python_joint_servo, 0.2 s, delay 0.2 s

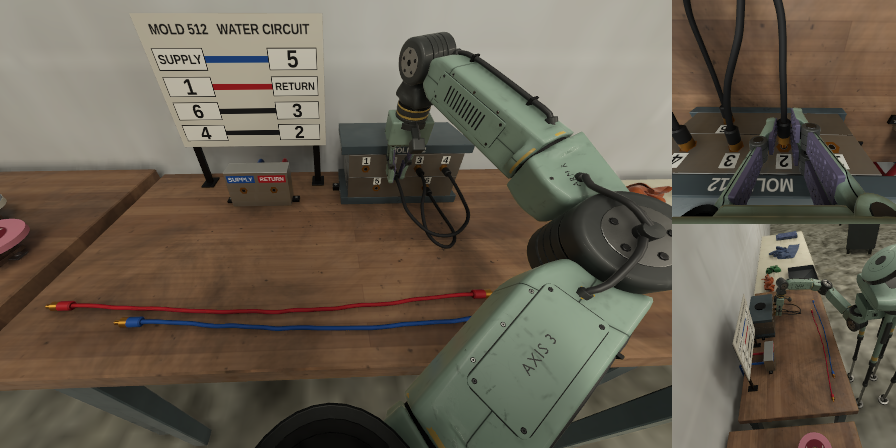R joints 63 111 -72 81 104 -98 23, 780 -173 129, 23 0 -97, 0 100 0, 16. Torso joints 558. Base. Head -2 40. Camera 241 -3 417, 76 -3 -64, -4 -100 0
arm.servo_j([1.107, 1.941, -1.262, 1.419, 1.811, -1.702, 0.405])
arm.gripper.move(0.016)
torso.move(0.558)
base.move(0.000, 0.000, 0.000)
head.move(-0.036, 0.700)

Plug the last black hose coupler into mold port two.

arm.servo_j([1.068, 1.939, -1.276, 1.367, 1.795, -1.703, 0.386])
arm.gripper.move(0.000)
